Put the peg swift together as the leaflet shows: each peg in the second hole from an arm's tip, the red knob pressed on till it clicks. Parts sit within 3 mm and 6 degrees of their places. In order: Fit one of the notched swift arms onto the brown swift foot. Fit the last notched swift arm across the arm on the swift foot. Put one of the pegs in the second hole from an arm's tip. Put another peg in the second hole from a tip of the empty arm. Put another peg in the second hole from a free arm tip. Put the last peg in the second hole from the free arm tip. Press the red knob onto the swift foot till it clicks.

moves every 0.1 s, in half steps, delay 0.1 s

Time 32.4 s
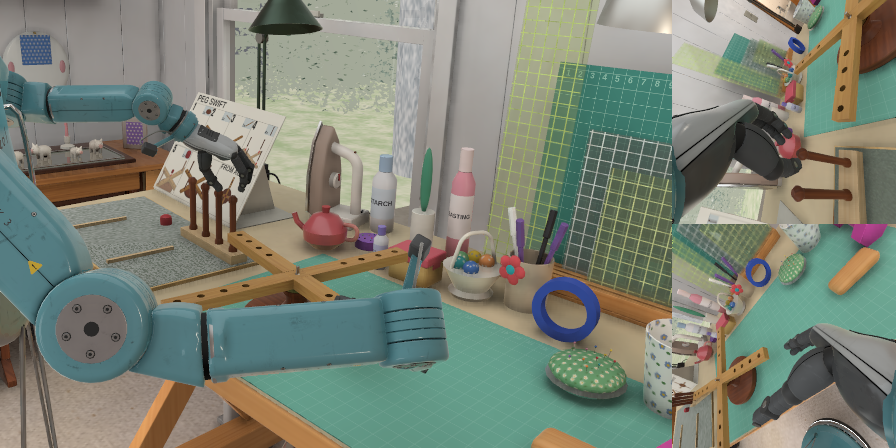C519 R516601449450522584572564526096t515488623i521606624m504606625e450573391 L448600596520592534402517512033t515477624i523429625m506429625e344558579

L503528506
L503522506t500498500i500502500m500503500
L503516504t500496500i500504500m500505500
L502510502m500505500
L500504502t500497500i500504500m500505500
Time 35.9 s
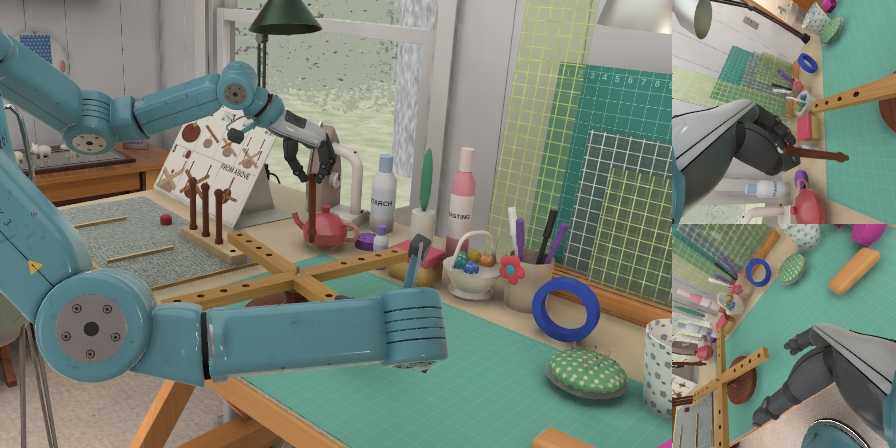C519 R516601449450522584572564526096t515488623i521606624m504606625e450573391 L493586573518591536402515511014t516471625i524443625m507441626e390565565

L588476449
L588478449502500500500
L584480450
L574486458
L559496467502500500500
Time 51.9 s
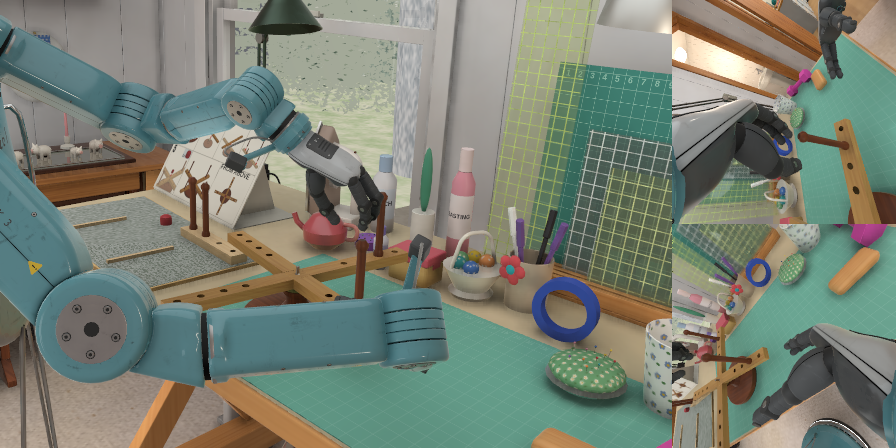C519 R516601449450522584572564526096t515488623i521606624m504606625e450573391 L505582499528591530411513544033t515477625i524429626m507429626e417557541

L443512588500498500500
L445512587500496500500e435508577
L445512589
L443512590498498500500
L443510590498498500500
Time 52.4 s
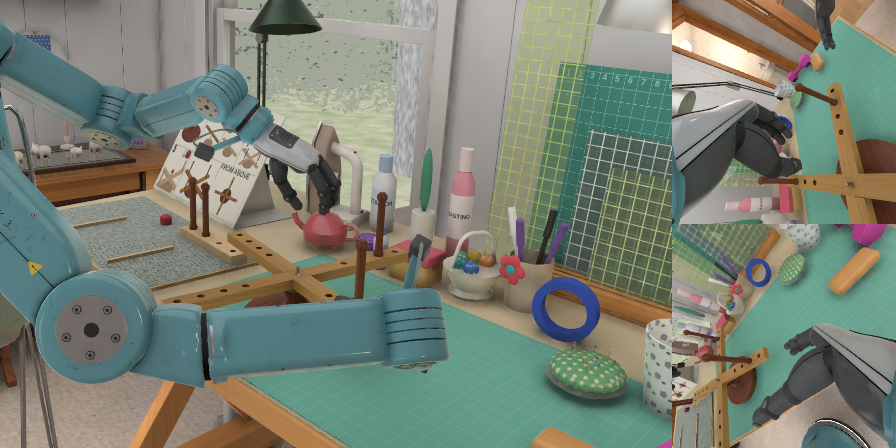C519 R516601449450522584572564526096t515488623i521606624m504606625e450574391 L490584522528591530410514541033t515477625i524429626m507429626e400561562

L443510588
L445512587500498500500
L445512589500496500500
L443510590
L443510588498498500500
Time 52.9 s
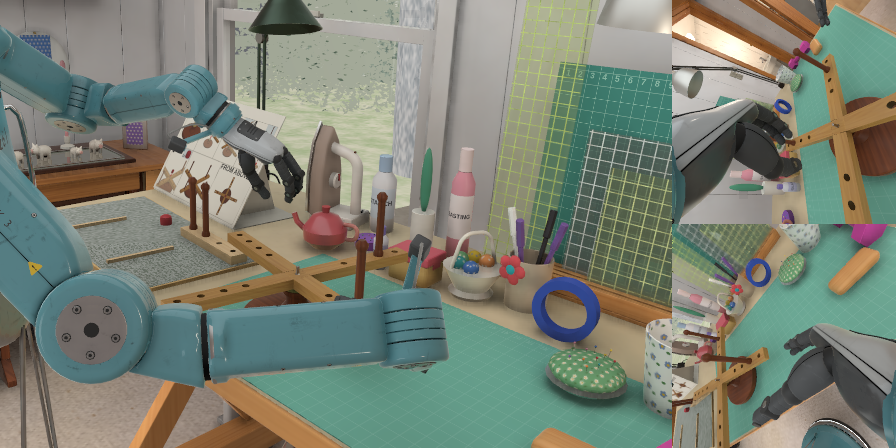C519 R516601449450522584572564526096t515488623i521606624m504606625e450574391 L475587546528591530409515540033t515477625i524429626m507429626e378558577

L443512590498496500500
L445512589
L445510587500498500500
L445510587
L443512590498498500500
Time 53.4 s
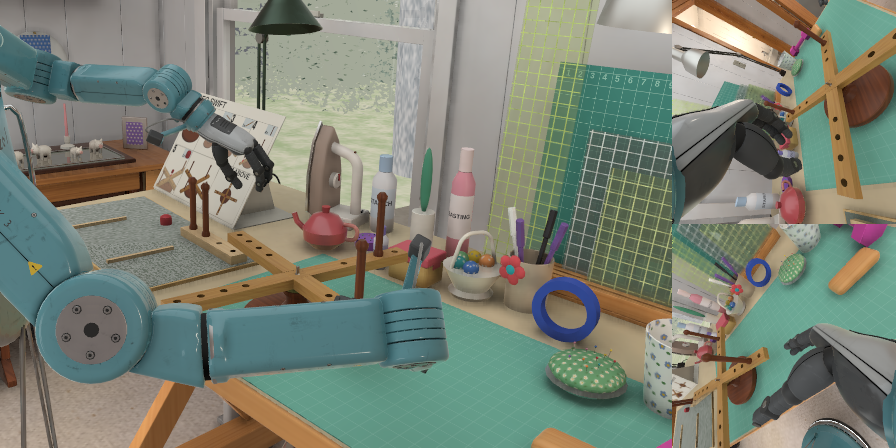C519 R516601449450522584572564526096t515488623i521606624m504606625e450574391 L460590570528592529409515537033t515477625i524429626m507429626e356546586

L443512590498496498500
L443512590
L443512588500498500500
L443510588
L446510585498498500500
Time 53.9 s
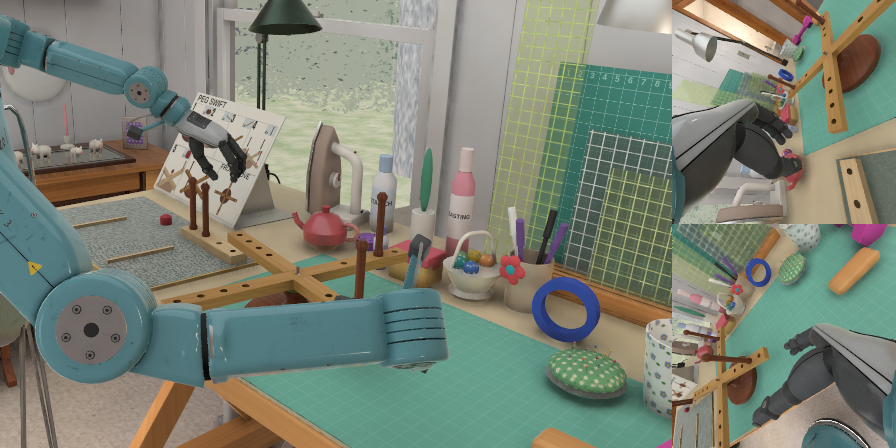C519 R516601449450522584572564526096t515488623i521606624m504606625e450574391 L444593593528592529408517536033t515477625i524429626m507429626e341531589

L448510583498496500500
L453514576
L459514566
L472514548500500500500
L485512527
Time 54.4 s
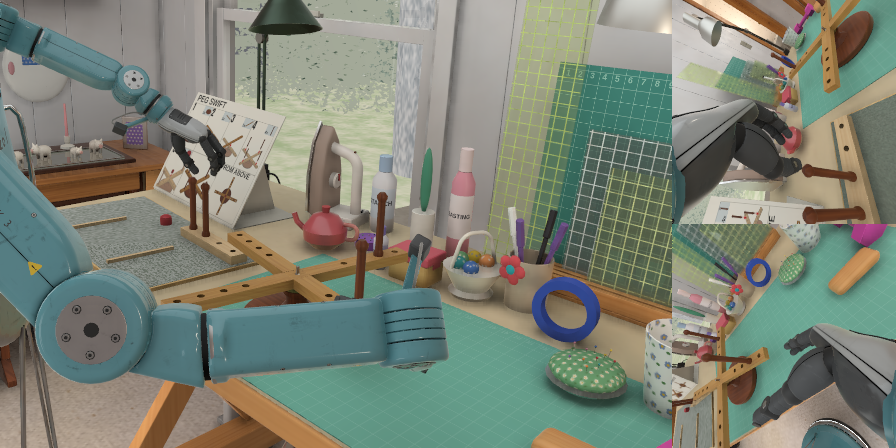C519 R516601449450522584572564526096t515488623i521606624m504606625e450574391 L431596614527592529407517533033t515477625i524429626m507429626e337524588

L494508511
hold
hold
L500508500
L502516500
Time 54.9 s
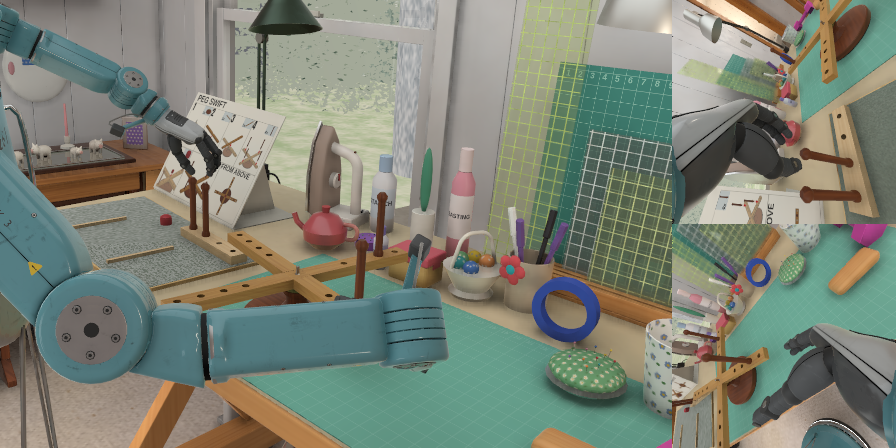C519 R516601449450522584572564526096t515488623i521606624m504606625e450574391 L429598618527592529407517533033t515477625i524429626m507429626e337525588

L502526502500498500500
L505532503
L505532503
L505526505t500495500i500504500m500504500
L503518504t500493500i500507500m500506500
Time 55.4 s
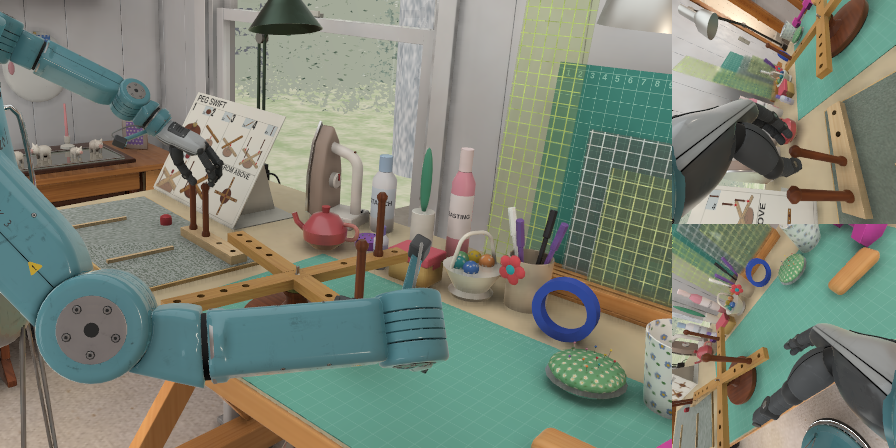C519 R516601449450522584572564526096t515488623i521606624m504606625e450574391 L430604619527592529407517533033t515477625i524429626m507429626e339530588

L502510502m500506500
L500504502t500494500i500507500m500507500
Lt500495500i500507500m500507500
Lt500495500i500507500m500507500
Lt500500499i500507499m500502499
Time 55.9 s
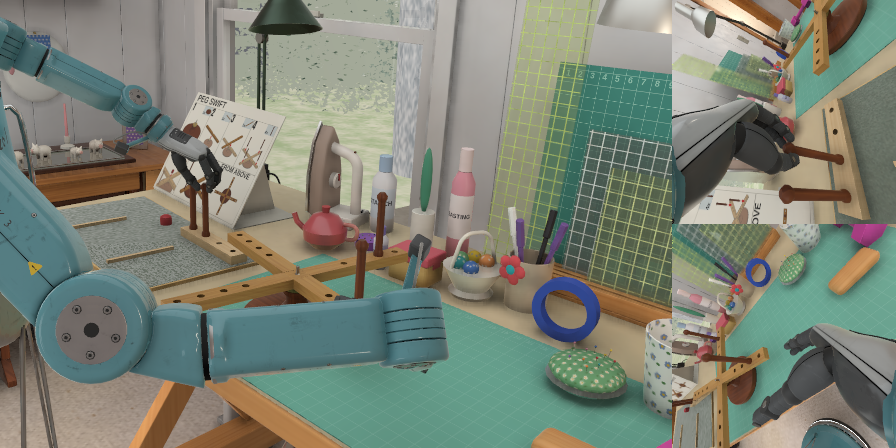C519 R516601449450522584572564526096t515488623i521606624m504606625e450574391 L430607619527592529407517533016t515469625i524438626m507438626e340532588

Lt500497499i499503499m499503498
Lt501492498i499502499m499504498
L500496500t501492498
L500490500m500503499
L500484500t501495499
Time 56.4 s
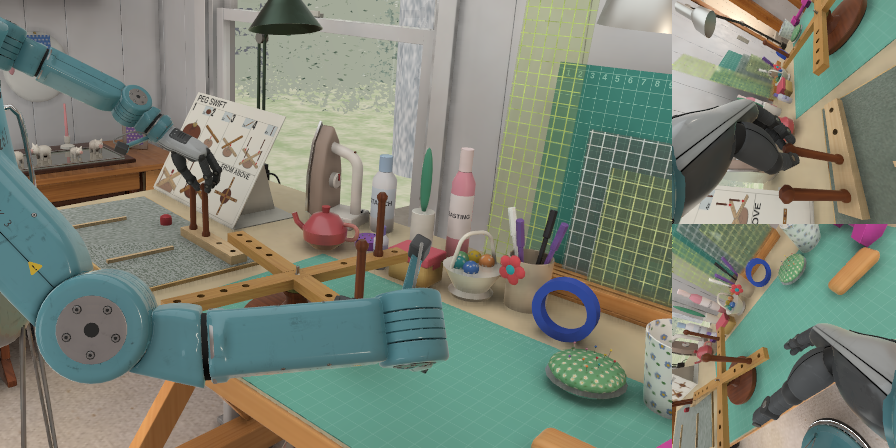C519 R516601449450522584572564526096t515488623i521606624m504606625e450574391 L430607619527592529407517533013t515469625i524441626m506440626e340532588

L500480500t500495499
L500472500
L502468500
L500470500
L500476500
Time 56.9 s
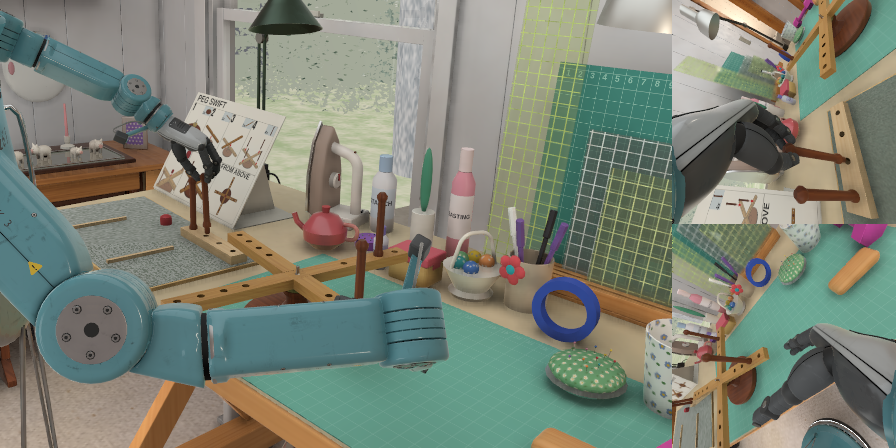C519 R516601449450522584572564526096t515488623i521606624m504606625e450574391 L430601619527592529407517533014t515469625i524441626m506440626e338528588

hold
L500494500t500494498
hold
L500500500
Lt500494499
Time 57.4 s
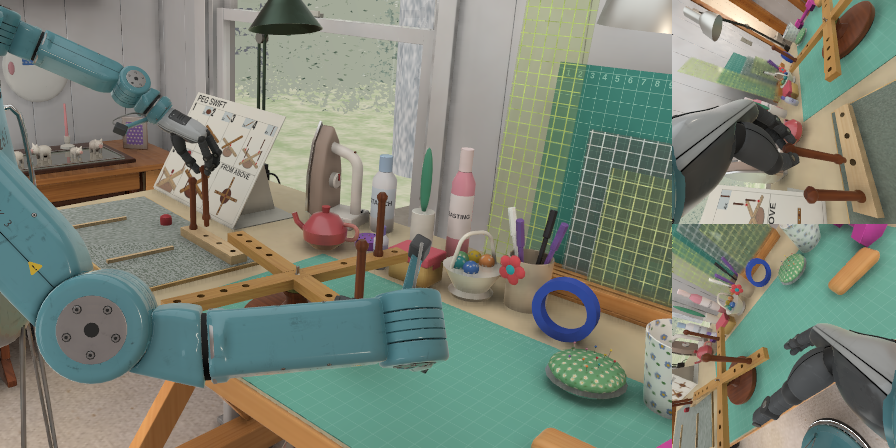C519 R516601449450522584572564526096t515488623i521606624m504606625e450574391 L430597619527592529407517533013t515469624i524441626m506440626e337526589

L503500493500502500500
L505496481500506500500
L507492458500512500500i499503499
L510488431500518500500
L513486412500522500500
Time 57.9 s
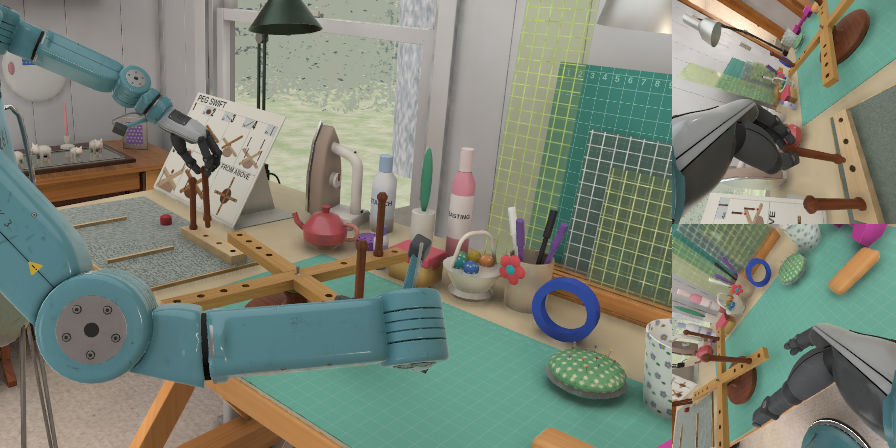C519 R516601449450522584572564526096t515488623i521606624m504606625e450574391 L431597615528592528409517537013t515469625i524441626m506440626e337525588

L516484399500526500500
L517482393500528502500
L519480391500530502500
L519480391500530500500
L517482393500528500500
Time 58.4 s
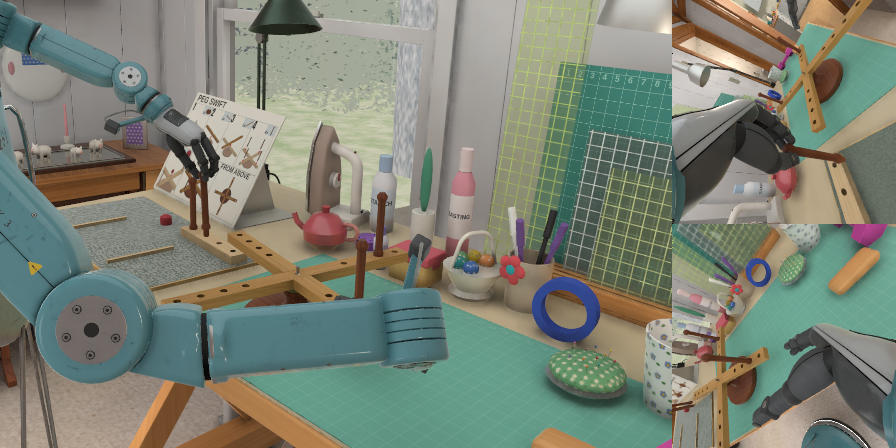C519 R516601449450522584572564526096t515488623i521606624m504606625e450574391 L436592588533592521420516557013t515469625i524441626m506440626e336523588

L517482393500528500500
L519482391498530500500e525528504
L519480391498530500500e533536502
L519480393500528500500e539542501
L517484393500528502500
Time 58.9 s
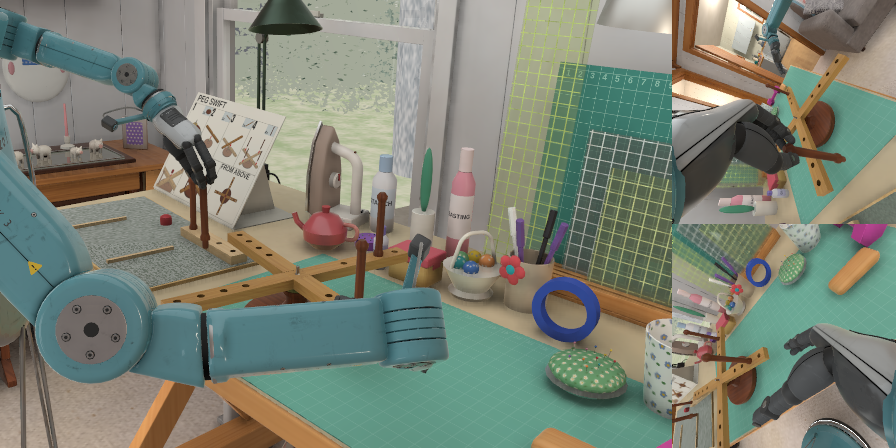C519 R516601449450522584572564526096t515488623i521606624m504606625e450573391 L441587559538592512438516577013t515469625i524441626m506440626e342530589

L517482393500528500500
L519480393500528500500t499493498i500503499
L519482391500530500500
L519482391498530502500
L517482393498528502500
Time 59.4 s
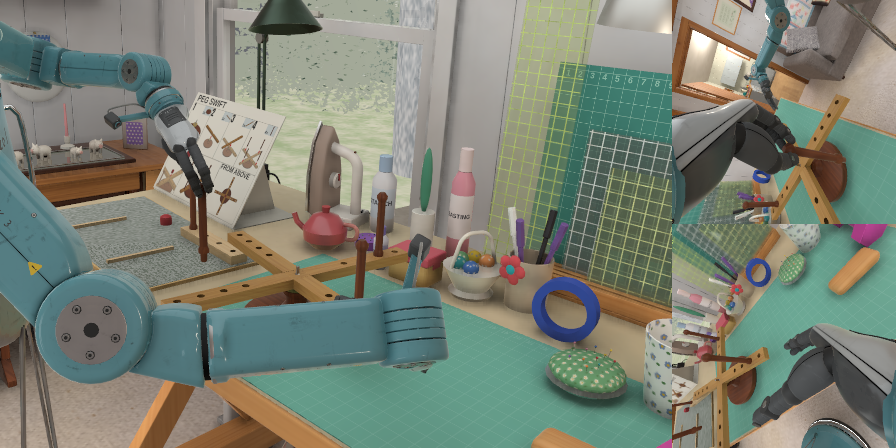C519 R515601449450522584572564526096t515488623i521606624m504606625e450574391 L445582530539592503459515590013t514469625i524441626m506439626e358544587

L517486401500526500500
L513492414500524500500
L511502437500518500500
L505516462500510500500
L503520483
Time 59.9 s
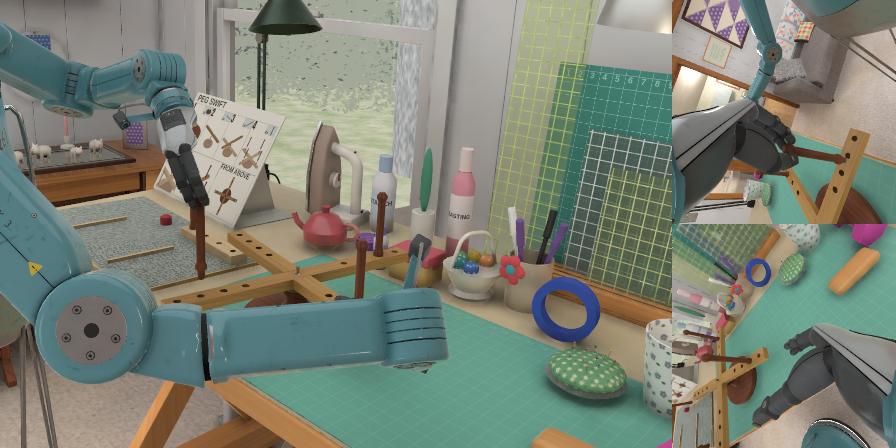C519 R516601449450522584572564526096t515488623i521606624m504606625e450574391 L449580506537593494480514597013t514469624i524442626m506439626e378553580

L501516494
L500510500
hold
L500502500
hold
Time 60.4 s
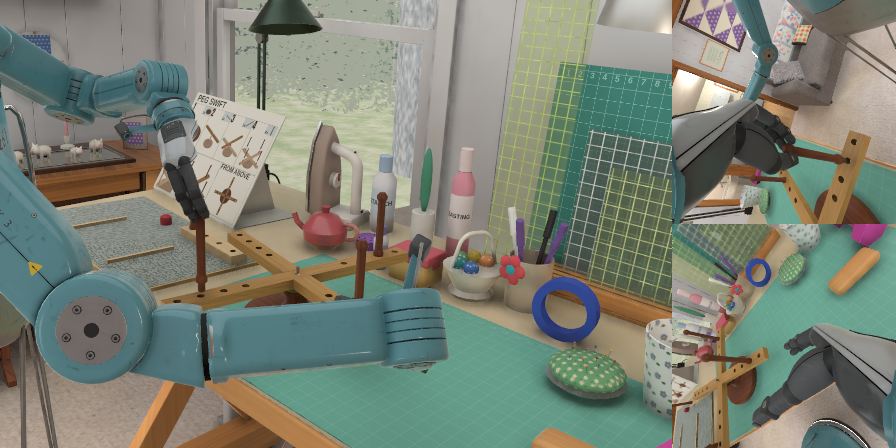C519 R516601449450522584572564526096t515488623i521606624m504606625e450574391 L450583504537593493482514597013t514469624i524442626m506439626e379555578

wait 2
L498502500
L498508500
L498510500t501493498
L500510500
L500510500
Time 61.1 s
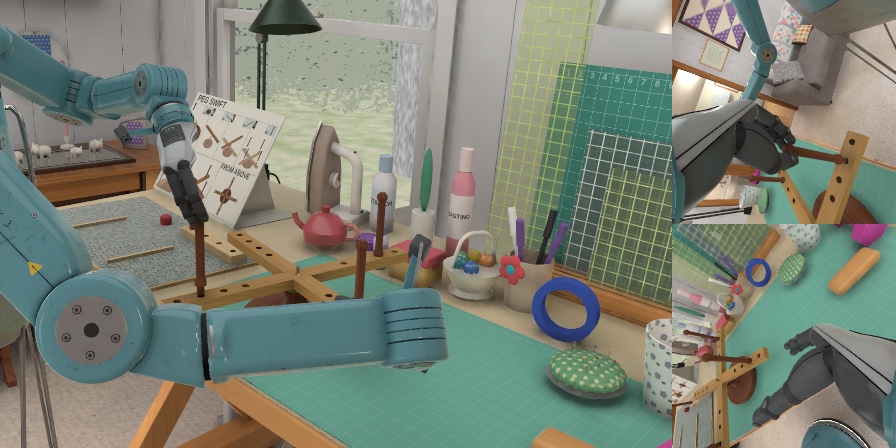C519 R516601449450522584572564526096t515488623i521606624m504606625e450574391 L449585503537593493482514597013t514469624i524441626m506439626e378556578

L500514500
L500518500
L500518500
L500514500
hold
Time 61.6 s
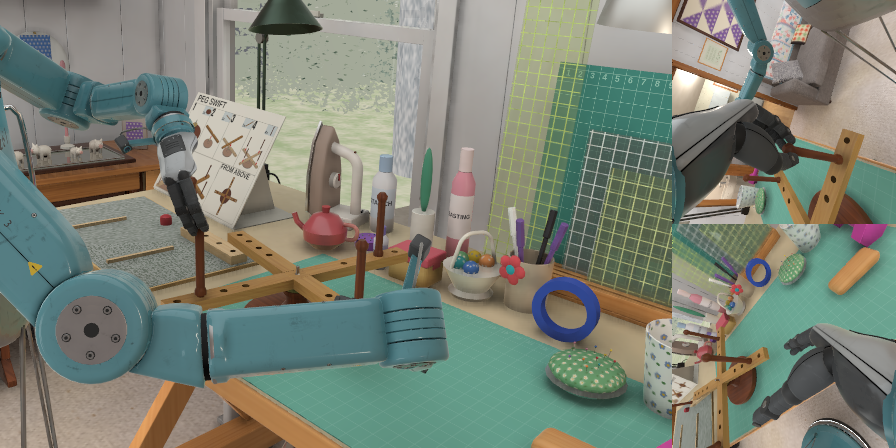C519 R516601449450522584572564526096t515488623i521606624m504606625e450574391 L449589504537593493482514597013t514469624i524441626m506439626e377557578

hold
hold
Lt501497499i500501499m500502499
L500500500500498500500t499500500i500501500m500501500
Lt500501500i500499500m500499500
Lt500501500i500498500m500498500
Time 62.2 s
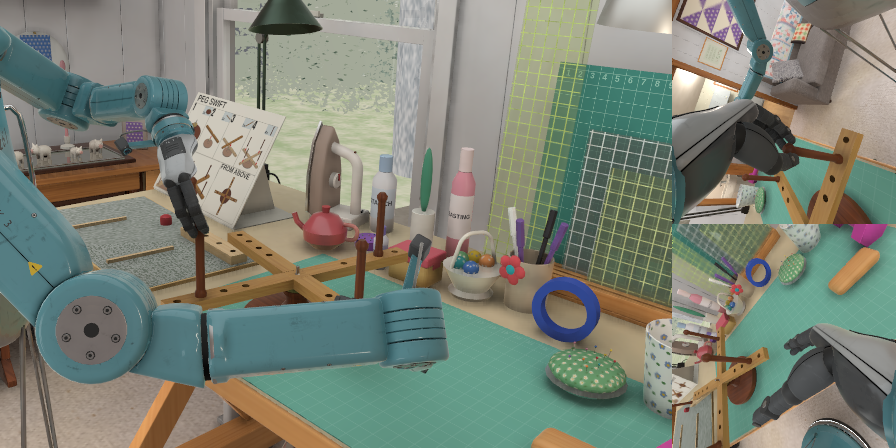C519 R516601449450522584572564526096t515488623i521606624m504606625e450574391 L449590504537593494481514597015t514470624i524441626m506439626e377558577

Lt500502500i500497500m500497500
Lt500503500i500497500m500497500
Lt500508500i500490500m500492500
Lt501506500
L500494500
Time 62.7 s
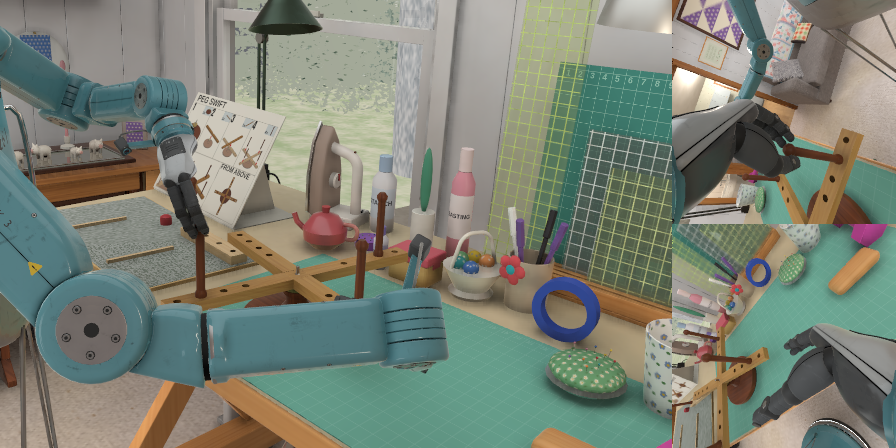C519 R516601449450522584572564526096t515488623i521606624m504606625e450574391 L449590504537593494481514597027t514475625i524434626m506433626e377558577

L498488500
L495474505m500499499
L492464512500498500500
L489466530500492500500
L485474552500488500500
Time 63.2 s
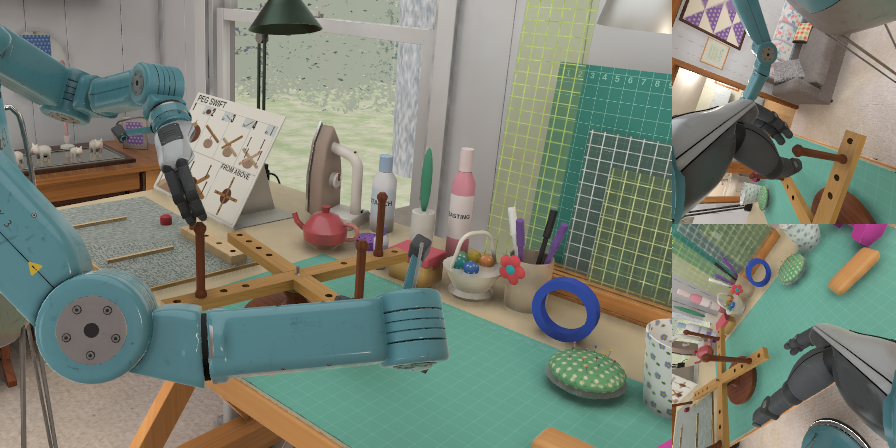C519 R516601449450522584572564526096t515488623i521606624m504606625e450574391 L448584505538593494480514597033t515478624i524429625m506429625e377555579

L481490575500482500500
L478504591500478500500
L477512598500476498500
L477514600500476498500
L477514600500476500500
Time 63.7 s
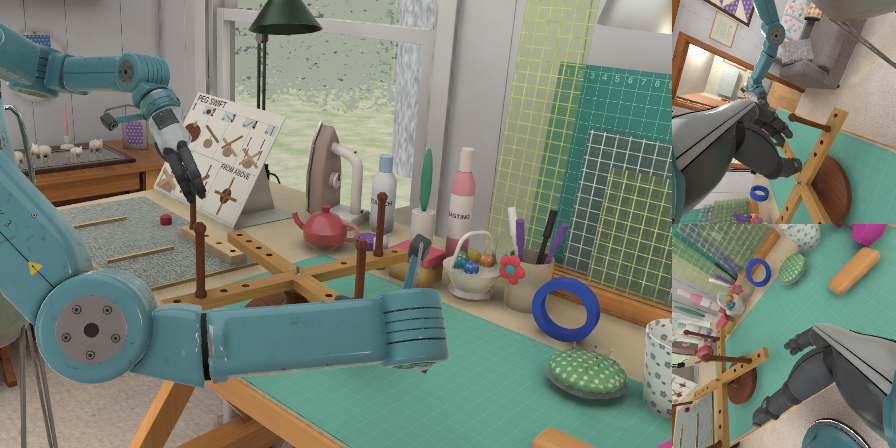C519 R516601449450522584572564526096t515488623i521606624m504606625e450574391 L443583527539592501462515591033t515478625i524429625m506429625e359545586

L478512602500476500500
L478514602500476500500
L477514600500476500500
L477514600500476500500
L478512602500476500500
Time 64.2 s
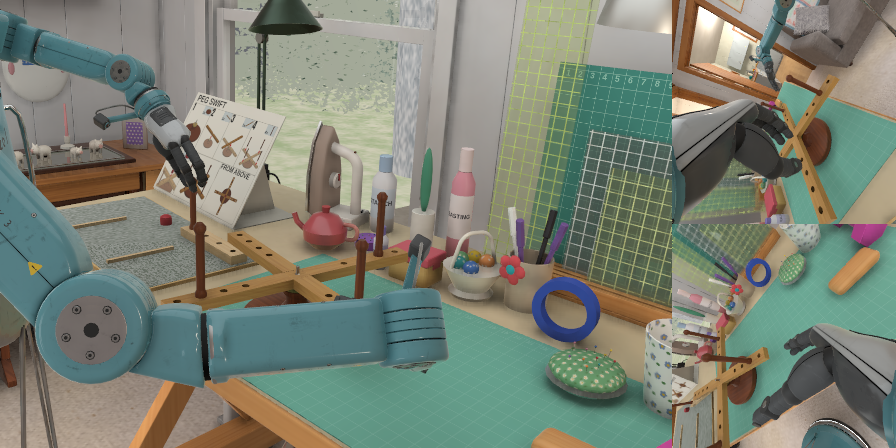C519 R516601449450522584572564526096t515488623i521606624m504606625e450574391 L437586555538592509443515581033t515478625i524429625m506429625e341530589

L478512602500476500500
L477514600500476500500
L477514600500476500500
L477514600500476500500
L478512602500474500500
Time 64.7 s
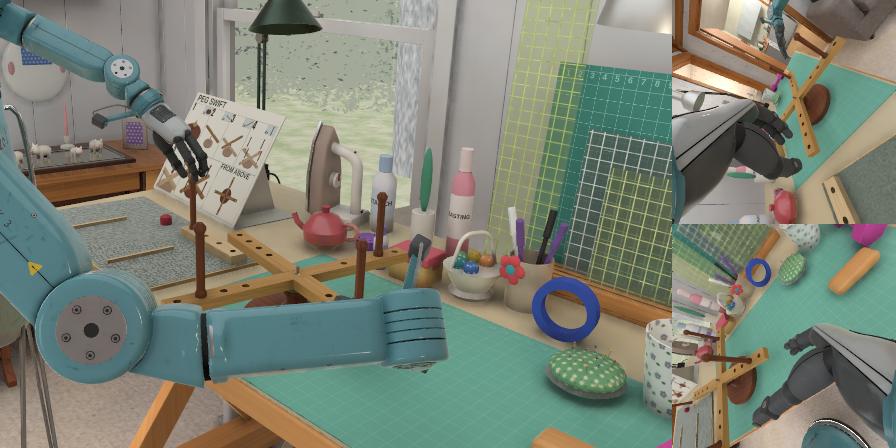C519 R516601449450522584572564526096t515488623i521606624m504606625e450574391 L431590582535592517427516566033t515478625i524429625m506429625e334518588

L477512600500474498500
L477512600500476498500
L479514599502476500500
L479514599500476500500
L479514597500476500500
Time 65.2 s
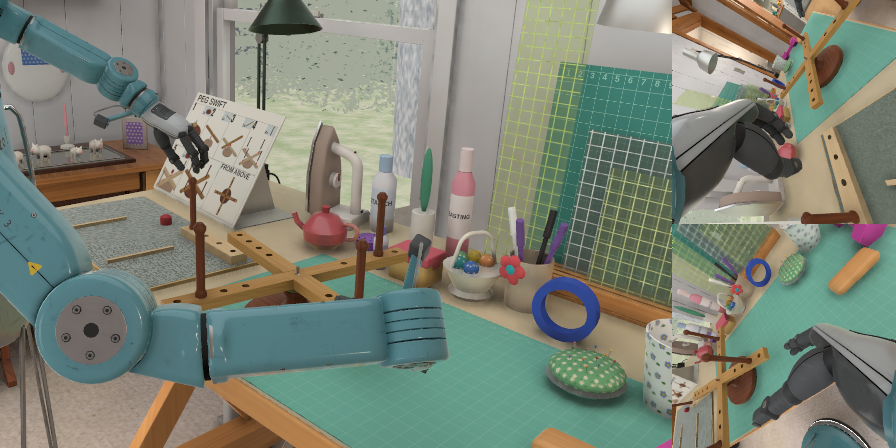C519 R516601449450522584572564526096t515488623i521606624m504606625e450574391 L425593609531592524414517548033t515478625i524429625m506429625e333517587

L482514589500478500500
L485516574502482500500
L491514548502488500500
L494512525500494500500
L500508510
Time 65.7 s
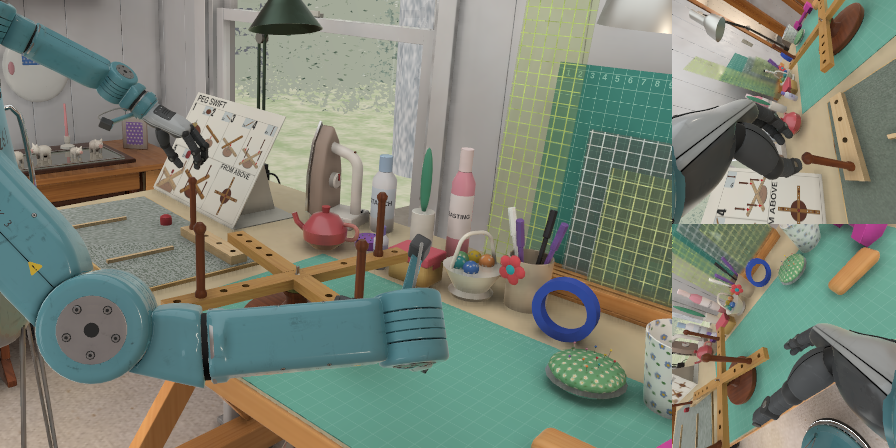C519 R516601449450522584572564526096t515488623i521606624m504606625e450574391 L421597628528592528408517534033t515478625i524429625m506429625e335522588

hold
L500500500
hold
hold
L500508500
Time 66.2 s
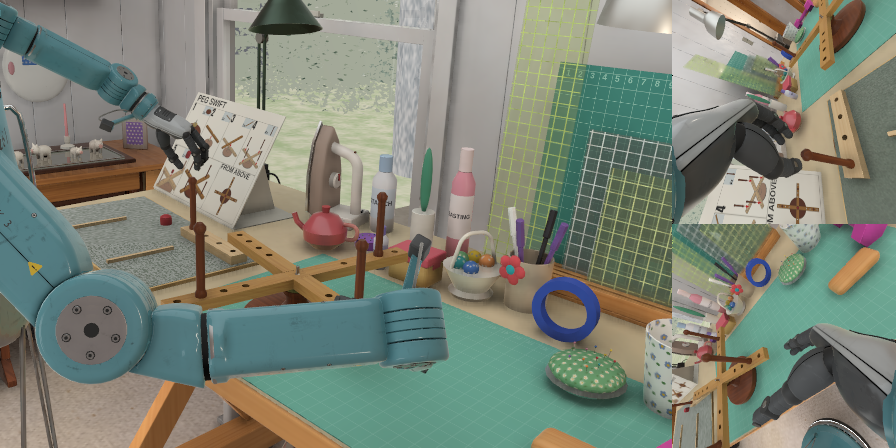C519 R516601449450522584572564526096t515488623i521606624m504606625e450574391 L421598629528592528407517534033t515478625i524429625m506429625e336523588

L500516502
L501526504500498500500
L501532504
L503532504
L503526506502500502500t500496500i499503500m500502500
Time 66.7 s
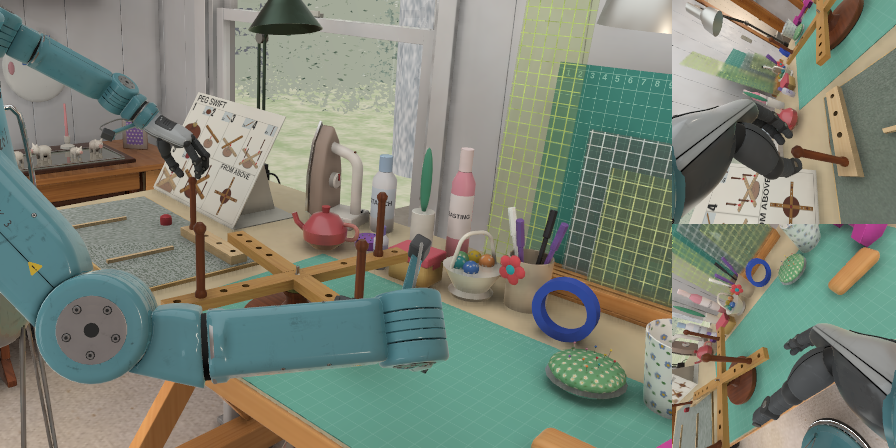C519 R516601449450522584572564526096t515488623i521606624m504606625e450574391 L421603630527592529407517533033t515478625i524429625m506429625e338526589

L505518503t500494500i499506500m500504500
L503512504m500504500
Lt500495500i500506500m500504500
Lt500495500i500505500m500504500
Li500506500m500504500
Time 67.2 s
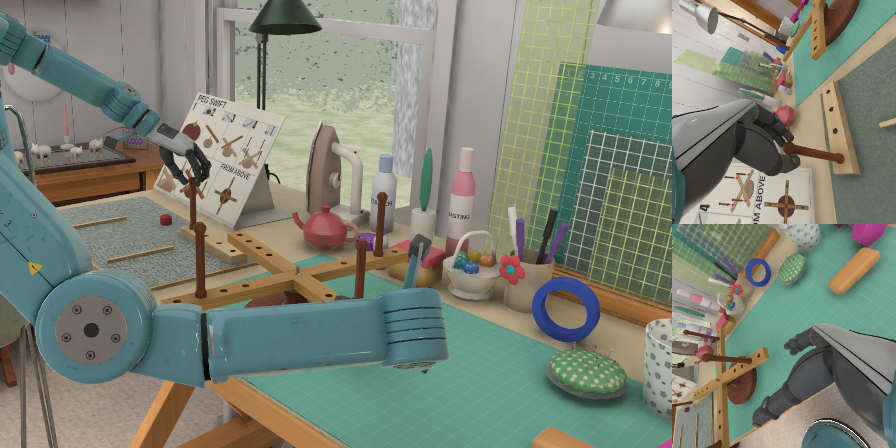C519 R516601449450522584572564526096t515488623i521606624m504606625e450574391 L421607630527592529407517533021t515471625i524436626m506434625e340530589

Lt500496500i500506500m500504500
Lt500500499i500501500m500504501
Lm500504500
L500496500m500505500
L500490500t500498500i500503499m500501499
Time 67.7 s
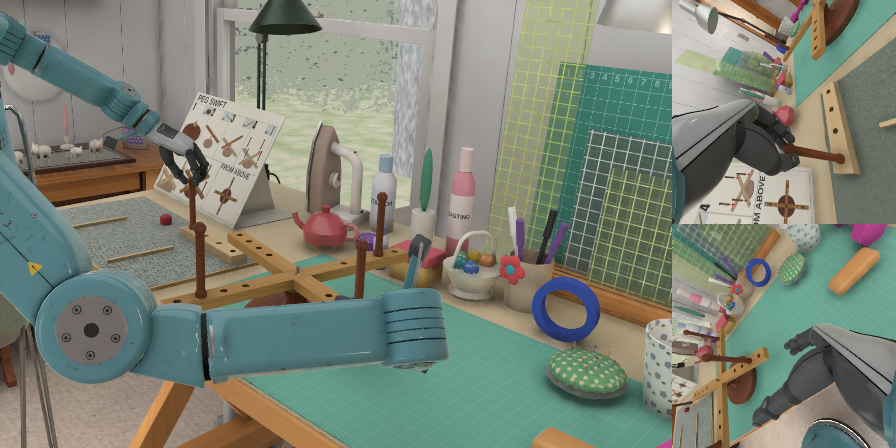C519 R516601449450522584572564526096t515488623i521606624m504606625e450574391 L421607630527592529407516533016t515470624i524439626m506439626e340530589

L500484500t500493499i500505499m500502499
L500480500m500501499
L502474500t501494499i499503499
L502468500t501496499
L500468500
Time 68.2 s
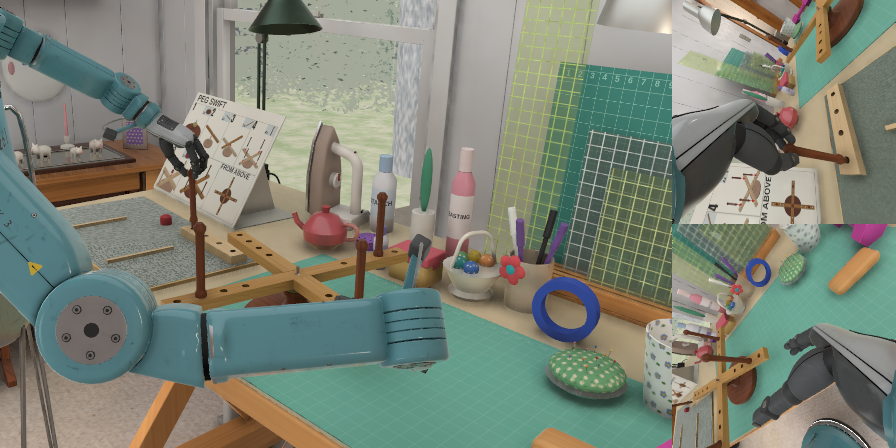C519 R516601449450522584572564526096t515488623i521606624m504606625e450574391 L421602630527592529407516533014t515469624i524441626m506440625e338527589

L500474498
L500486500
L500496500
hold
hold
L506498489
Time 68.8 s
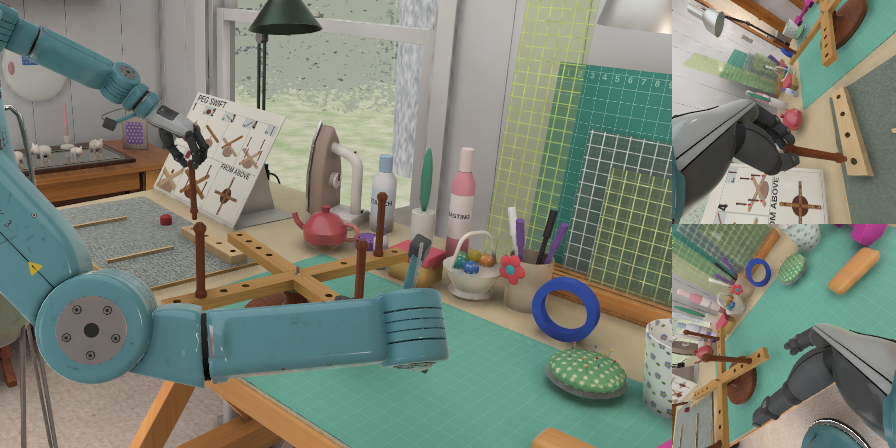C519 R516601449450522584572564526096t515488623i521606624m504606625e450574391 L421597630527592529407516533014t515470624i524441625m506440625e337524588

L516494475
L529486456500502500500
L540478438500504500500
L549474424500506502500
L554472417500506502500
